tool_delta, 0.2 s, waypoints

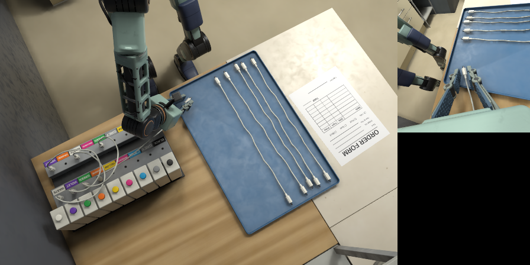R -43 1119 412, 41 76 50, 78 0 -63, 20. Base. Camera 1160, 0 96 26, 100 0 0

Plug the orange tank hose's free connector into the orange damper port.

R494500506499499500500 B500500500
